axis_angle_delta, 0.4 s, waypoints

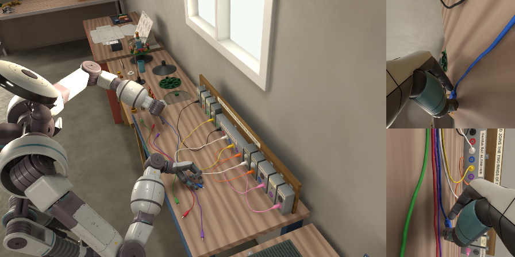R 704 -158 17, 44 -64 -63, 84 54 3, 9, tips 21 37 153, 23 80 155, 8 54 93. L 669 575 17, -40 67 -62, -84 -54 -3, 9, tips 21 -37 153, 23 -80 155, 8 -54 93. Base. Camera 375 -1187 1194, 24 76 -61, 93 -35 -7

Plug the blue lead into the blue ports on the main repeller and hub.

right position: 0.1 0.1 -0.1; gripper: 0.3; thumb: 0.1 0.3 0.0; index: 0.1 -0.5 -0.1; middle: 0.0 -0.1 -0.5
left position: 0.0 0.0 -0.1; rotation: -0.75 -0.44 -0.49 0.1; gripper: 1.0; thumb: 0.1 0.1 0.0; index: 0.0 0.0 0.0; middle: 0.0 0.1 0.0
base: 0.0 0.0 0.0
